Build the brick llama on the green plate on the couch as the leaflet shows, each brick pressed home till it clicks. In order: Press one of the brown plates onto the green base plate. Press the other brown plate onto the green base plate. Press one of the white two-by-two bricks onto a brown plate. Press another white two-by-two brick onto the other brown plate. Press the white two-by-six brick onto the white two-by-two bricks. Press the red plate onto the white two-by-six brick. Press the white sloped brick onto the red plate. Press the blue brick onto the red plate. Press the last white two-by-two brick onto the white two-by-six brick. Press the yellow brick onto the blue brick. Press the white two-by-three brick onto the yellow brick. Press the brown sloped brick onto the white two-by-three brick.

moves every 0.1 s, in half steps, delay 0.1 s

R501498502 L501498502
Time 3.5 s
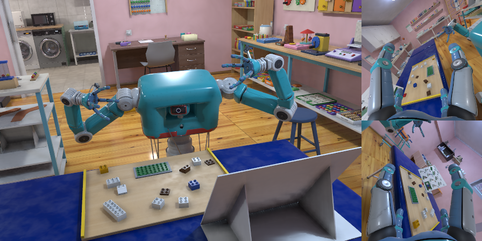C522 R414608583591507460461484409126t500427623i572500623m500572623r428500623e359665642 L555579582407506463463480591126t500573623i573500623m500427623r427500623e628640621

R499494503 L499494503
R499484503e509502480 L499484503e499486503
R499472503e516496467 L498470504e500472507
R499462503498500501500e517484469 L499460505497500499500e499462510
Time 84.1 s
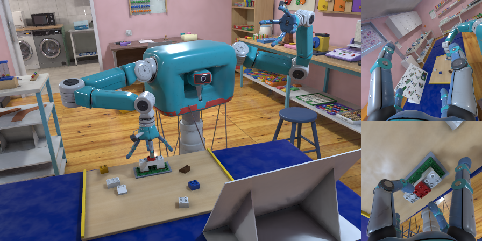C522 R465639522500600500474500597042t500472611i588500615m500528611r411500614e395578539 L598533576425506434434480573126t500573623i573500623m500427623r427500623e649594643

R500476500r494500495
R501484502i504500497r495500496
R498490501
Ri503500497r498500498
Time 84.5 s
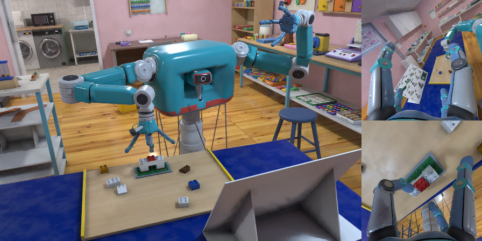C522 R465636522500600499474500597042t500472611i591500613m500528611r405500610e395575539 L598533576425506434434480573126t500573623i573500623m500427623r427500623e649594643

Ri503500497
Ri503500497
hold
R501498502i504500497r498500498
Rt500498502m500502502
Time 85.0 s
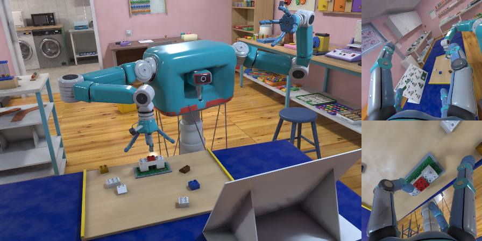C522 R465635522500600500474500597042t500472611i591500613m500528611r405500610e395575539 L598533576425506434434480573126t500573623i573500623m500427623r427500623e649594643

Rt500489508m500511508
Rt500473513i503500497m500527513
Rt500464510i503500498m500537510
Rt500466504m500533504
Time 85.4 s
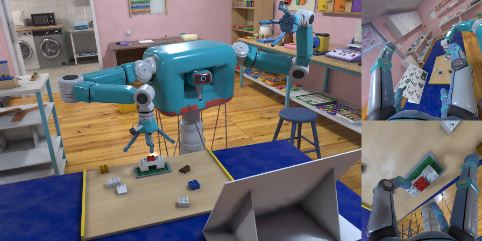C522 R465635522500600500474500597076t500455622i594500611m500544622r405500610e395576539 L598533576425506434434480573126t500573623i573500623m500427623r427500623e649594643

Ri503500497m500522499
Ri502500498
Ri501500499
hold
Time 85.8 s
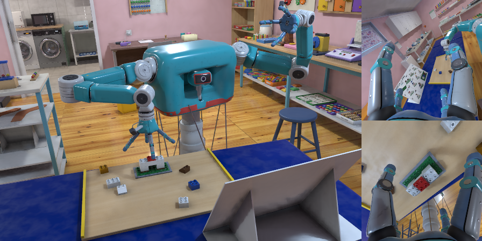C522 R465635522500600500474500597126t500427624i596500608m500573623r405500610e395576539 L598533576425506434434480573126t500573623i573500623m500427623r427500623e649594643

R497496499t500508499m500491500r498500498
R494490494t500512499m500487500
R489490486499508498500t500511499m500488500
R484494477499518498500t500509500m500489500
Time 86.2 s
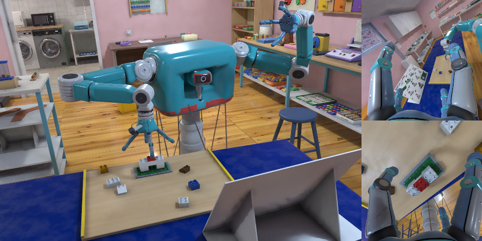C522 R463634519500600499478501598108t500439623i596500608m500560623r406500610e394574540 L598533576425506434434480573126t500573623i573500623m500427623r427500623e649594643

R479498468500532500500t500507500m500489500r498500498
R477504465500544500500t500506500m500489500
R476508463500552500500t500506500m500489500
R476508463500554500500t500506500m500489500
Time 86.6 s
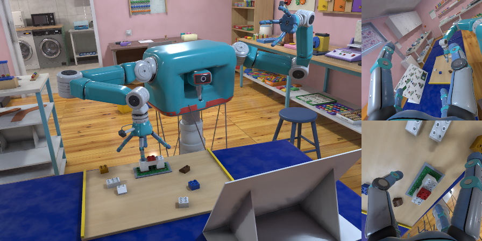C522 R459635513500600500507500600090t500446623i596500608m500549623r406500611e393571541 L598533576425506434434480573126t500573623i573500623m500427623r427500623e649594643

R476510463500552500500t500507500m500488500
R477510465500552500500t500508500m500488500
R475512466500552500500t500508500m500488500
R475512466500552500500t500508500m500495500
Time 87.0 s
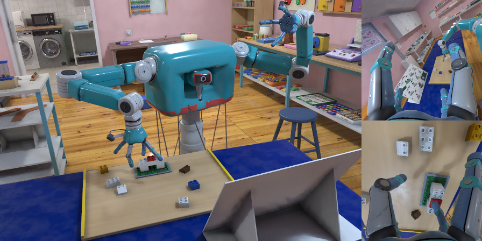C522 R453639504500600500550500586065t500456623i596500608m500534624r406500611e392572542 L598533576425506434434480573126t500573623i573500623m500427623r427500623e649594643

R477514465500554500500t500511500m500495500
R477514465501552502500t500512500
R477514465501552502500t500502500i499500501m500494499r498500498
R478514467500552500500t500506498i497500503m500487496r500500499
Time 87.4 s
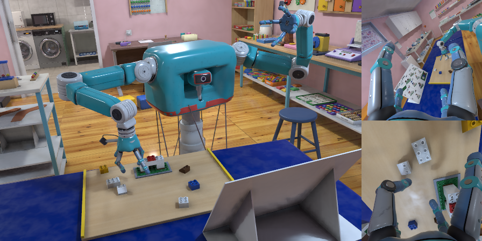C522 R448642497500600500577500563051t500467623i596500608m500531623r406500611e393575541 L598533576425506434434480573126t500573623i573500623m500427623r427500623e649594643

R478516467500552500500t500502499i500500501m500497499r498500498
R477518465500554500500t500509498i498500502m500493498r498500499
R479518468500550500500t500501501i501500499m500506502r498500498
R482516474498542501500t500500501r497500497
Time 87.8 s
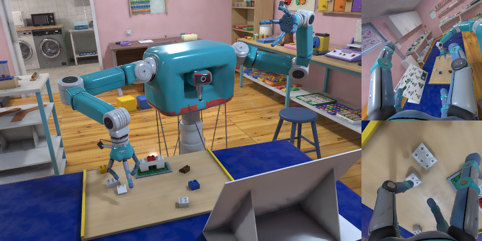C522 R443646489500600501596499529039t500472622i594500610m500524622r406500611e393579540 L598533576425506434434480573126t500573623i573500623m500427623r427500623e649594643

R486514480498530501500
R491510489500516500500i502500498
R495506496
Rr499500499
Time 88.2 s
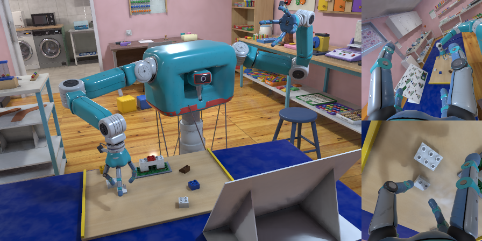C522 R441649486500600500599500514047t500470623i595500610m500530623r404500609e394581540 L598533576425506434434480573126t500573623i573500623m500427623r427500623e649594643

hold
hold
R495506503500496500500
R491516505500494500500
R493522504
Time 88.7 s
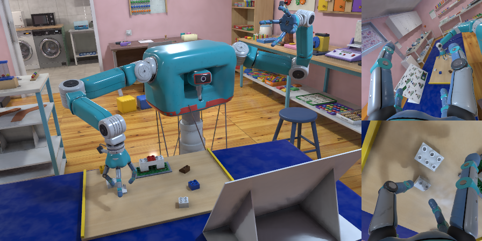C522 R440651487500600500599500517047t500470623i595500610m500530623r404500608e394582540 L598533576425506434434480573126t500573623i573500623m500427623r427500623e649594643

R497522502
R499518503500498500500
R499512503t500504500m500496500
R498508501t500512500m500488500
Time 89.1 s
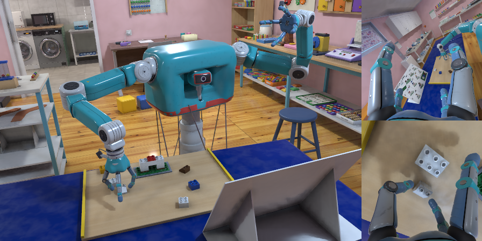C522 R440656487500600500598500518046t500470623i595500610m500530623r404500608e394584540 L598533576425506434434480573126t500573623i573500623m500427623r427500623e649594643

Rm500488500
R500500500t500512500m500487500
Rt500505499m500495498
Rt500511494i499500500m500482490r502500502
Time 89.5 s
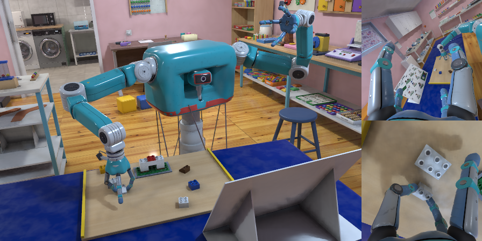C522 R440656487500600500598500518028t500480624i595500610m500521625r404500608e394584540 L598533576425506434434480573126t500573623i573500623m500427623r427500623e649594643

Rt500521486i497500502m500469478r504500504
Rt500526482i495500504m500464472r505500504
Ri495500503m500466475r505500504
Ri497500502m500465475r505500504
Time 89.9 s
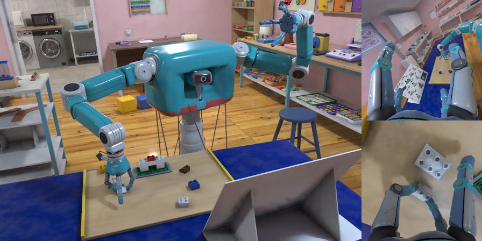C522 R440657487500600500598500518025t500481622i587500616m500519622r408500612e394585540 L598533576425506434434480573126t500573623i573500623m500427623r427500623e649594643

Ri498500501r505500504
Rt500525484r506500504
hold
R498496501i502500498r506500504
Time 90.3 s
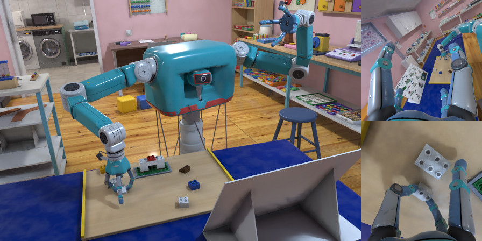C522 R440657487500600500598500518025t500481622i582500619m500520622r414500616e394585540 L598533576425506434434480573126t500573623i573500623m500427623r427500623e649594643

R499486503r506500503
R504476507500498500500
R512468516500486500500
R521462527500470500500r505500502
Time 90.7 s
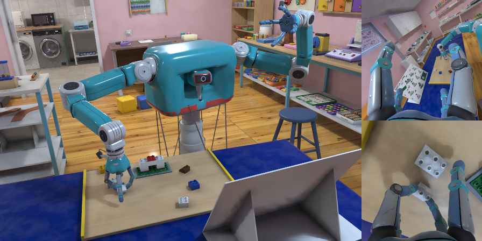C522 R441653488500600500598500520025t500481622i581500620m500520622r420500620e394582540 L598533576425506434434480573126t500573623i573500623m500427623r427500623e649594643

R531458537500452500500
R539458546499440498500
R544464551499438498500
R544468555500438500500
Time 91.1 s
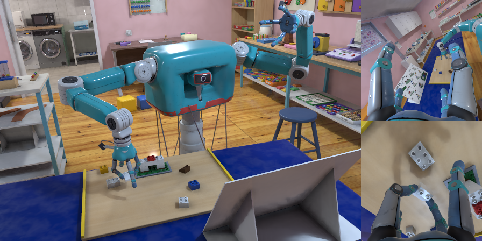C522 R448645496500600500584500554025t500481622i580500620m500520622r424500621e393576541 L598533576425506434434480573126t500573623i573500623m500427623r427500623e649594643

R547472556500436500500
R546474554500436500500
R547478556500436500500
R548482557502438499500
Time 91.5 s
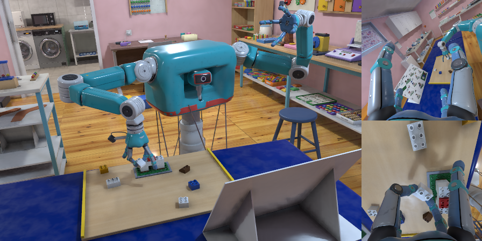C522 R460639509500600499543501590025t500481622i580500620m500520622r424500621e394576539 L598533576425506434434480573126t500573623i573500623m500427623r427500623e649594643

R547486556502438499500
R543490553500440500500
R538498545500450500500
R531504537500460500500
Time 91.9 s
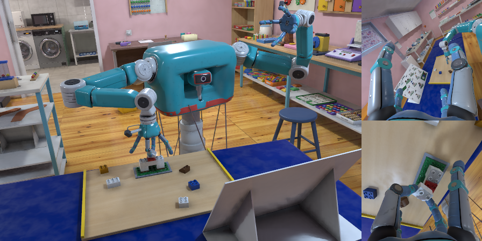C522 R470637521500600500501500600025t500481622i580500620m500520622r424500621e399582535 L598533576425506434434480573126t500573623i573500623m500427623r427500623e649594643

R519510524501474497500
R509510511501488497500
R503506505
hold
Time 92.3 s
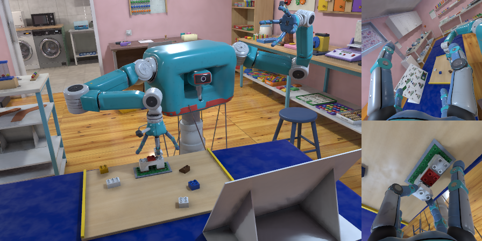C522 R473640524501600500488500599025t500481622i580500620m500520622r424500621e401585534 L598533576425506434434480573126t500573623i573500623m500427623r427500623e649594643

hold
hold
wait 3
R499506503498496504500
R501512502496492505500
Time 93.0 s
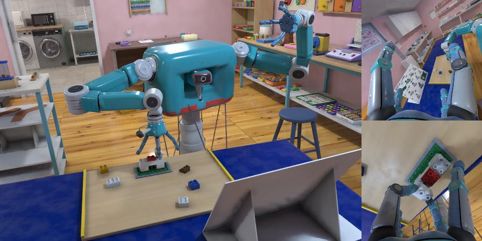C522 R473640524500600500488500599025t500481622i580500620m500520622r424500621e401586533 L598533576425506434434480573126t500573623i573500623m500427623r427500623e649594643

R502510499
R498506501
R497502502
R498500501
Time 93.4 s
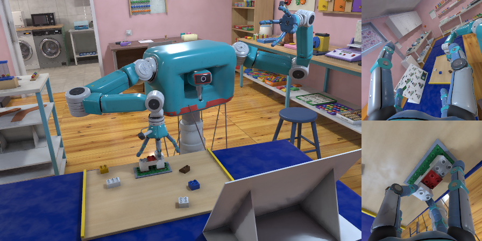C522 R473642524499600498485501599025t500481622i580500620m500520622r424500621e402587533 L598533576425506434434480573126t500573623i573500623m500427623r427500623e649594643

R499500498
R500502500
R498506501
R498510501
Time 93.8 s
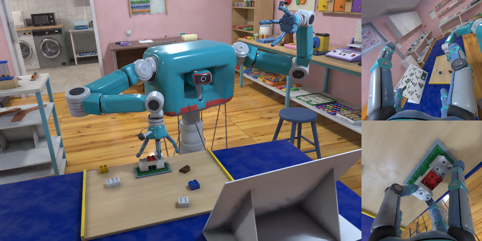C522 R473643524499600498485502599025t500481622i580500620m500520622r424500621e402588533 L598533576425506434434480573126t500573623i573500623m500427623r427500623e649594643

R498512501
R498516501
R498514501
hold
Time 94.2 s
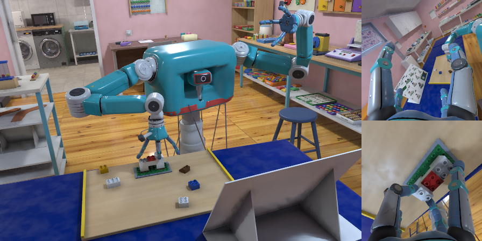C522 R473644524499600498484502599025t500481622i580500620m500520622r424500621e402588533 L598533577425506434434480573126t500573623i573500623m500427623r427500623e649594643

hold
R499504503t500520489i503500498m500472484
R499496503t500507497i501500499m500489496
R498496501t500499500i501500500m500501500
R498494501t500498500i501500500m500502500
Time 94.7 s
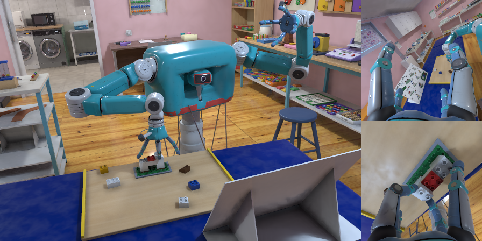C522 R473644524499600498484501599027t500480622i579500621m500521623r424500621e402588533 L598534576425506434434480573126t500573623i573500623m500427623r427500623e649594643

R498488501t500497500m500503500
R500482500t500497500m500503500
R507476496500498500500t500493500i506500496m500507500r491500495
R513472487i511500493r486500492
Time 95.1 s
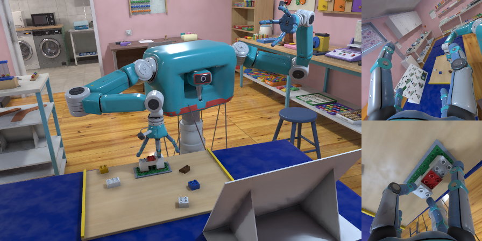C522 R473641523499600498484501599036t500475623i580500621m500525623r423500621e402587533 L598533576425506434434480573126t500573623i573500623m500427623r427500623e649594643

R527476470500494500500i510500493
R542486454500488500500i512500491r487500492
R558498440502482499500r491500494
R566506431501480497500r494500495
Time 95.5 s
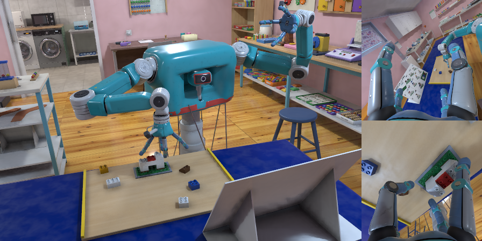C522 R484638512499600499474500597045t500471623i591500613m500529623r405500610e411591526 L598533576425506434434480572126t500573623i573500623m500427623r427500623e649594643

R570514426499480498500i504500497
R568520427500480500500i503500497r499500499
R564522432499482498500i503500497r497500497
R556522441499484498500i503500497r497500497
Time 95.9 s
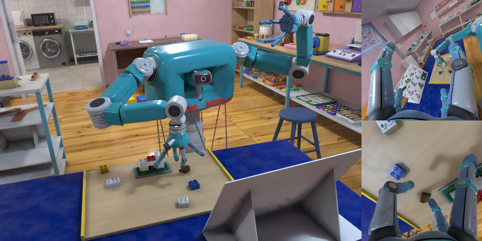C522 R497643498499600500462500592045t500471623i592500612m500529623r406500611e428596519 L598534576425506434434480572126t500573623i573500623m500427623r427500623e649594643

R544522453499486498500t500499500r497500497
R534520463499488498500i503500497
R521514476
R511510487499498498500
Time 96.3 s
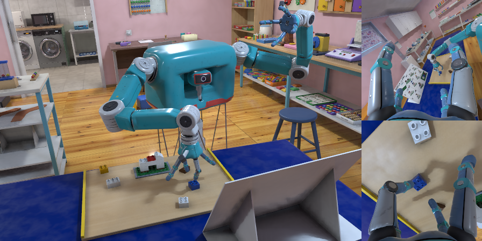C522 R505647489500600500454500589046t500470623i591500613m500529623r407500611e438598517 L598534576425506434434480572126t500573623i573500623m500427623r427500623e649594643

R504506495
hold
hold
hold
R500506500500506500500
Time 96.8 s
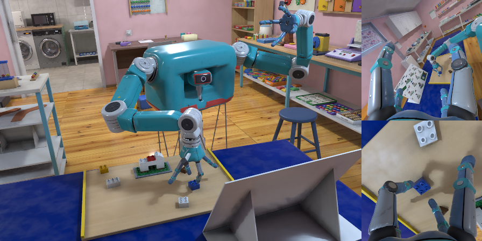C522 R505648488500600500454500589046t500470623i591500613m500529623r407500611e439598517 L598533576425506434434480573126t500573623i573500623m500427623r427500623e649594643

R500516500500512500500
R500522500500510500500
R500522500
R499518503500502500500
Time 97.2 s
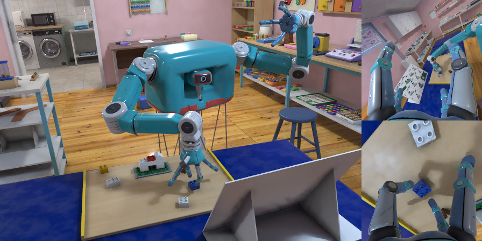C522 R506653488500600500459500591046t500470623i591500613m500529623r407500611e439601518 L598534576425506434434480573126t500573623i573500623m500427623r427500623e649594643

R499514503t500503500i505500495m500496500r497500497
R498508501t500511500m500489500
R500504500m500489500
Rt500511500m500488500
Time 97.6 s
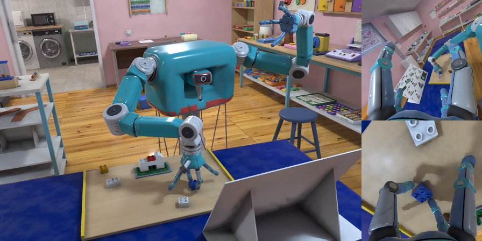C522 R505656488500600500460500592035t500476623i592500612m500524623r407500611e439602518 L598534576425506434434480573126t500573623i573500623m500427623r427500623e649594643

Rm500493500
Rt500509495i503500497m500485492r498500498
Rt500518489i501500500m500471481r501500500
Rt500525482i498500502m500464471r503500502
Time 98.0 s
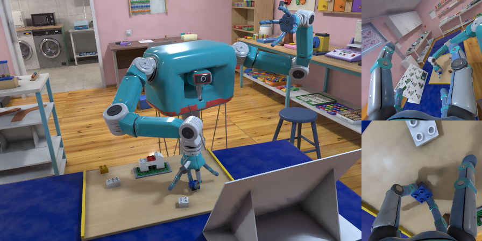C522 R506656488500600500460500592027t500480623i592500612m500520624r408500612e439602518 L598533576425506434434480573126t500573623i573500623m500427623r427500623e649594643

Ri496500503m500466474r504500503
Rt500527483i495500504m500465474r503500502
Rt500526484i495500504m500465475r502500501
R498494501i496500503
